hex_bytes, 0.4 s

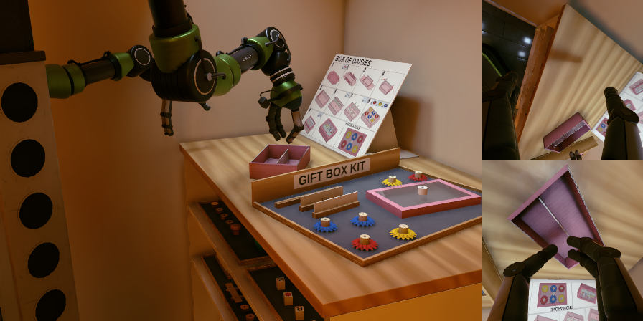R 105 313 1292, -2 97 24, -67 -19 72, 14, tips 0 -16 145, 12 15 146, -12 15 146. L -172 304 1514, 33 93 17, 74 -37 56, 126, tips 0 75 146, 12 -74 147, -12 -74 147. Base. Camera 413, -1 28 96, 100 3 0

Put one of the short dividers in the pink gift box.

87F6237436FD580D9EE34800800800800800800800800800800800800800800800005800800800800800800800800800800800800
